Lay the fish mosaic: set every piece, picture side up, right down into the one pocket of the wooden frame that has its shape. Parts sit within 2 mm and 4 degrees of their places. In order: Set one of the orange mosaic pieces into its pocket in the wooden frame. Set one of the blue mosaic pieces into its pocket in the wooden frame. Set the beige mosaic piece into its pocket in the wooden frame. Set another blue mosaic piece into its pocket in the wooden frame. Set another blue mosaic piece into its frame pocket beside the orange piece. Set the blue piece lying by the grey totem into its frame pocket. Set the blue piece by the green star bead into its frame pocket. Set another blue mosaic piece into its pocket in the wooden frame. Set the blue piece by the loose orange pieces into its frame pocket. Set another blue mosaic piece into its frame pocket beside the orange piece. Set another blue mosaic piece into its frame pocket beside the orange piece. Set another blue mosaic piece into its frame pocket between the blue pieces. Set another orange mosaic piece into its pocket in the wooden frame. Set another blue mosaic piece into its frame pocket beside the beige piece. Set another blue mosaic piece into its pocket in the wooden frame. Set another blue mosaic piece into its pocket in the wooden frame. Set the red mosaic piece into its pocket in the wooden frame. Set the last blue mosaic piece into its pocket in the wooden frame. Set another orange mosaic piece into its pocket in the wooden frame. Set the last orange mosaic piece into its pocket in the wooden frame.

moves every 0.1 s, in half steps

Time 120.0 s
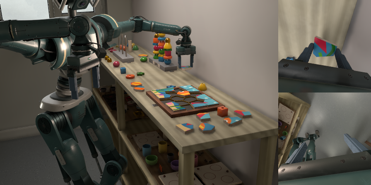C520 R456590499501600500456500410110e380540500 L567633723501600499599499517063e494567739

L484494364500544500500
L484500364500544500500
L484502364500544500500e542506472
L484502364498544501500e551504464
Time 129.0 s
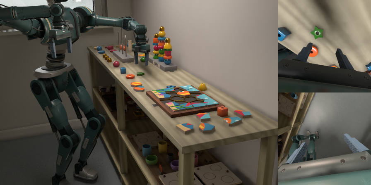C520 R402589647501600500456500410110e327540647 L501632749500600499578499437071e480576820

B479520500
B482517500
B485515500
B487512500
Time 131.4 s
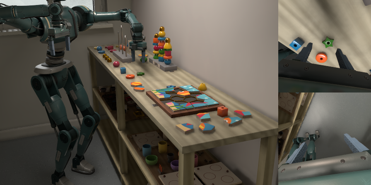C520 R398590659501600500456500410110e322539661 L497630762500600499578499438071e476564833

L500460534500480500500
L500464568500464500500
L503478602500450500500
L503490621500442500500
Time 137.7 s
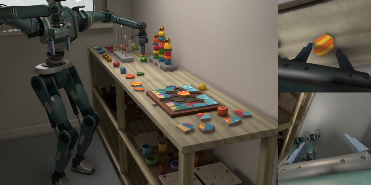C520 R398590659501600500456500410110e322540661 L504647889500600501510499599071e433571902

L500518500
hold
hold
L500500500
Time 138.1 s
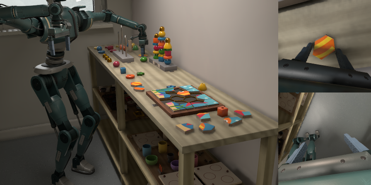C520 R398590659501600500456500410110e322540661 L504650889500600501510499599071e434570901

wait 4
L498500501
hold
hold
hold
L500500500500500500487
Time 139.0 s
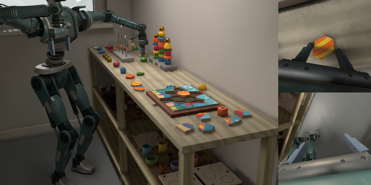C520 R398590659501600500456500410110e322540661 L504650889500600501510499599071e434571901

hold
hold
hold
hold
hold
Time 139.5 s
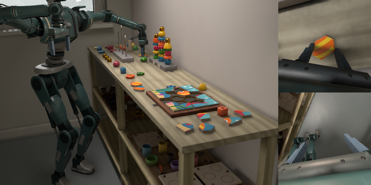C520 R398590659501600500456500410110e322540661 L504650889500600501510499599061e434571901

L500484500500502500500
L500466500500508500500
L500450500500534500500e488498508
L499444498500564500500e490490506
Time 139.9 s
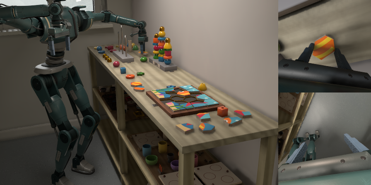C520 R398589659501600500456500410110e322540661 L504642889501600501526499596061e432572902

L499436498503588500500e488492508
L497430500503600500500
L494424500501602502500
L492416496498592501500
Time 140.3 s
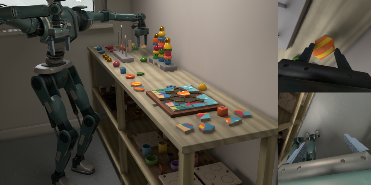C520 R398590659501600500456500410110e322540661 L503627889501600501582499557061e429571903

L482404494500558500500
L472396492
L461412488500504500500
L459438485500502503500
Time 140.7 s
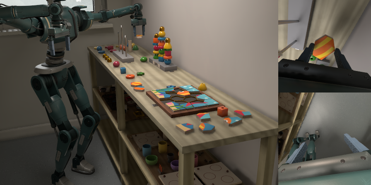C520 R398590659501600500456500410110e322540661 L497608887502600500591498541061e426572905

L463466487500510503500
L473486489500516500500
L485496494500512500500
hold
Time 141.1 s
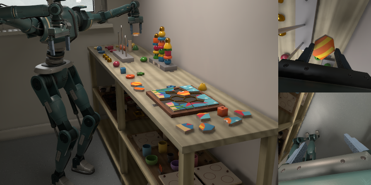C520 R398590659501600500456500410110e322540661 L492605885501600500594499534061e423574906

hold
hold
hold
L500500500 B501499500
B502498500
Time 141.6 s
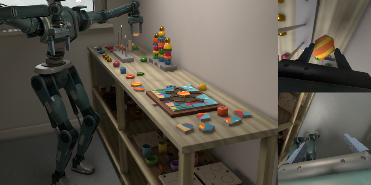C520 R398589659501600500456500410110e322540661 L492605885501600500594499534061e424574905

B503496501
B504494501
B505493501
L499500498500502500500 B507491501
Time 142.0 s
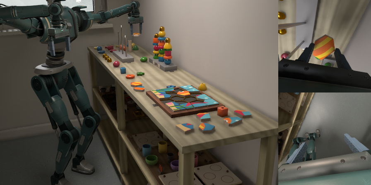C520 R399590656501600500456500410110e323540658 L492605882501600500594499534061e424574903

L500500500 B508490502
B510488502
B511486502
B512484503
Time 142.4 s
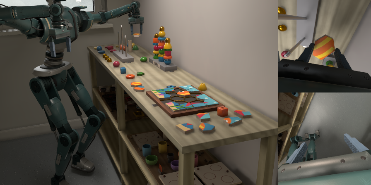C520 R401589650501600500457500410110e325540652 L493605876501600500594499534061e424574897

B513483503
B514482503
B515480503
B516478503
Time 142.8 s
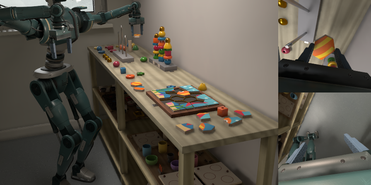C520 R404589640501600500457500410110e328540642 L494605868501600500594499535061e425574888

B517477504
B519476504
B520475504
B521473504
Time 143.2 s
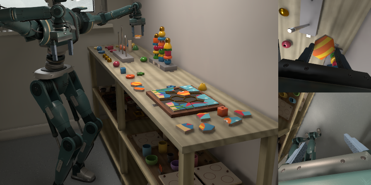C520 R408589628501600500458500409110e332540630 L496605857501600500593499536061e427574877

B522471505
B522470505
B523469505
B524469505
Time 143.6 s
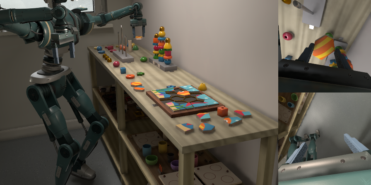C520 R413589613501600500460500408110e337540614 L498605843501600500593499537061e428574862

B526468505
B526466505
B527465506
B528464506
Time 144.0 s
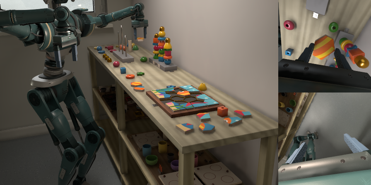C520 R420590596501600500461500408110e343540596 L500605828501600500592499539061e430574846

B529463506
B529462506
B529462506
B530461506
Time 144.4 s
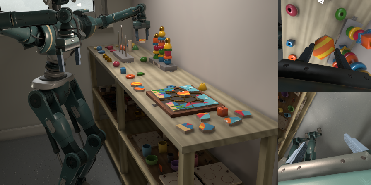C520 R427590578501600500463500407110e351540576 L504605810501600500591499540061e433574828

B531460506
B531460507
B531459507
B532458507
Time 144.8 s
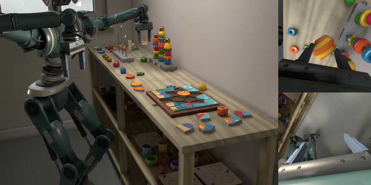C520 R435589558501600500465500406110e359540555 L507605792501600500591499542061e437574808

B532458506
B533458507
B533458507
B533458507
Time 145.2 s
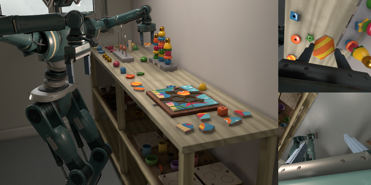C520 R444589538501600500466500406110e368540534 L512605773501600500590499544061e441574788

B533457506
B533457507
B533457507
B533457507
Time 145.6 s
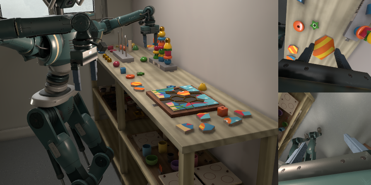C520 R454590517501600500468500405110e377540512 L516605754501600500589499546061e445574767

B532458507
B532458507
B533458507
B533458506
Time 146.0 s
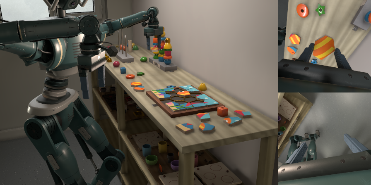C520 R463589498501600500470500405110e387540490 L521605735501600500588499547061e450574747

B532458507
B532458507
B531459507
B531460506
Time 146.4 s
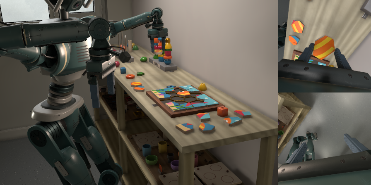C520 R473590478501600500472500404110e397540469 L526605717501600501587499549061e455574727

B530461506
B530461506
B529462506
B529463506
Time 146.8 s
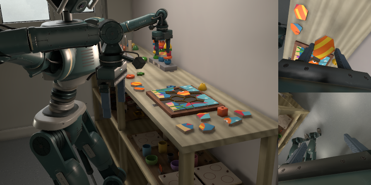C520 R483590460501600500474501403110e407540450 L532605700501600501586499551061e460574709

B528464506
B527465506
B526466505
B526466505
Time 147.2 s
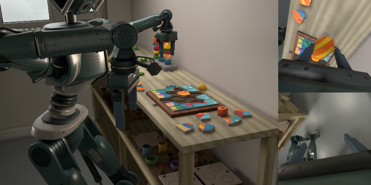C520 R492590444501600500475500403110e416540432 L537605685501600501585499552061e465574692

B525467505
B524469505
B523470505
B522471505
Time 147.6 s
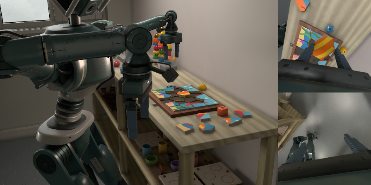C520 R500590430501600500477500403110e425540417 L541605671501600501585499553061e469574677

B521472505
B520474504
B519475504
B518477504
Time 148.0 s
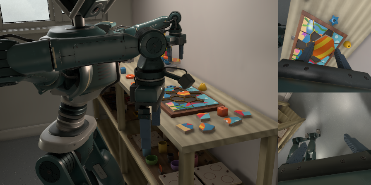C520 R507590418501600500478500402110e432540404 L545605660501600501584499554061e473574665

B517478504
B516479503
B515480503
B514482503
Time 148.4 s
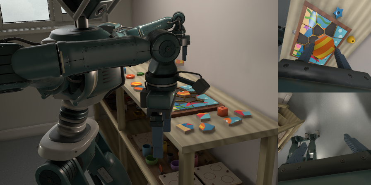C520 R512590409501600500479501402110e438540393 L549605651501600501583499555061e477574655

B513484502
B511486502
B510487502
B508489502
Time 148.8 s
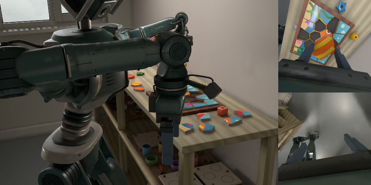C520 R516590403501600500480500402110e442540386 L551605645501600501583499556061e479574648

B507490502
B506492501
B505494501
B504495501
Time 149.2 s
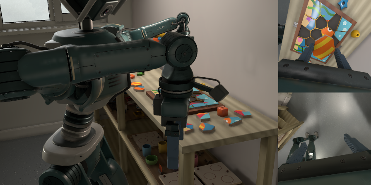C520 R518590399501600500480501402110e445540382 L552605642501600501583499556061e481574644

hold
B501498500
hold
hold
hold
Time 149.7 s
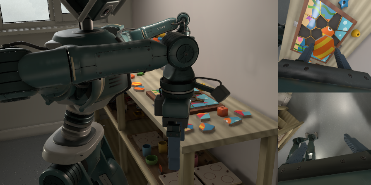C520 R519590399501600500480500402110e445540381 L552605641501600501583499556061e481574643

L503514497500510500500
L506534492500524500500
L511562485500546500500
L516584479500564500500
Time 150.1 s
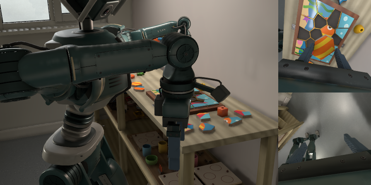C520 R519590399501600500480500402110e445540381 L554612639501600501591499541061e480573643

L521602472500578500500
L523604468499582498500e517496499
L524588467499574498500
L524566469499558498500
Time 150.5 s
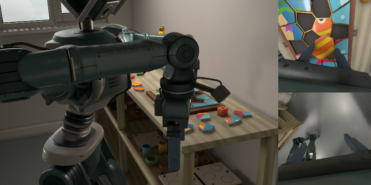C520 R519590399501600500480500402110e445540381 L558633633501600499599499487061e484572643

L518544474500542500500
L511528482500528500500
L505512490
L502504496500504500500
